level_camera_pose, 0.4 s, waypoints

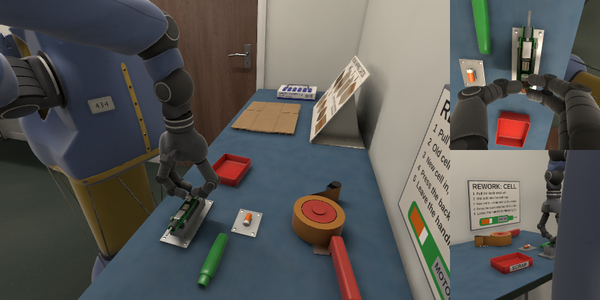R -101 376 464, 1 100 0, -94 1 33, 7, tips 0 -16 159, 15 14 160, -15 13 160. Camera 444, -2 48 88, 100 5 0
R475594366501600500406501533007t500500500i500500500m500500500

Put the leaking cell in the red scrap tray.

R475589366501600500406501533000t500502499i500498499m500497499
